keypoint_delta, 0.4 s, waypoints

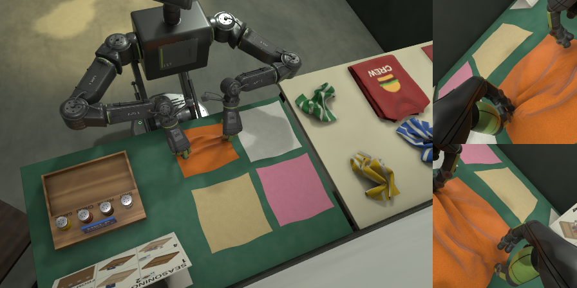R -9 1177 546, 0 100 0, 56 0 -83, 25, tips 15 27 124, 25 65 126, 6 68 125, -10 41 62, -22 40 56. L 170 1175 620, 0 100 0, -17 0 98, 0, tips 16 -42 122, 25 -52 125, 6 -53 124, -10 -43 56, -22 -42 51. Base. Camera 1216, 10 89 44, 99 -11 0

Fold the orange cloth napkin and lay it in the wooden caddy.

R502510499492501509507501487t500494500i499507499m500504500r500500503l501499504 L501500500498500500498500500t500492497i498507497m500502499r500501501l501501501 B500500500
